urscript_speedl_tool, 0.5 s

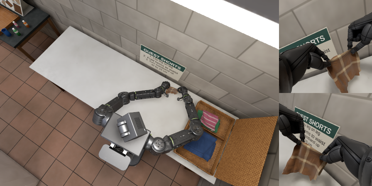R 408 1340 530, -29 86 42, 20 -38 90, 0, tips 15 30 105, 14 42 105, 5 38 53, -8 36 47, -18 35 42. L 318 1338 558, 48 86 18, -35 38 -86, 0, tips 14 -33 105, 16 -44 106, 6 -38 53, -8 -36 47, -18 -35 42. Base. Camera 1583, 3 94 34, 100 -3 0

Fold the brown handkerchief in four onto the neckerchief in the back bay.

speedl(in_tool([0.007, 0.002, 0.002, 0.00, -0.01, 0.00]), a=5) # right
rq_move(255) # right
set_thumb([0.000, 0.000, 0.000]) # right
set_index([0.000, 0.000, 0.000]) # right
set_middle([0.000, 0.000, 0.000]) # right
set_ring([0.000, 0.000, 0.000]) # right
set_little([0.000, 0.000, 0.000]) # right
speedl(in_tool([-0.006, -0.001, -0.003, 0.00, 0.01, 0.00]), a=5) # left
rq_move(255) # left
set_thumb([0.000, 0.000, 0.000]) # left
set_index([0.000, 0.000, 0.000]) # left
set_middle([0.000, 0.000, 0.000]) # left
set_ring([0.000, 0.000, 0.000]) # left
set_little([0.000, 0.000, 0.000]) # left
set_base([0.007, -0.040, -0.062])
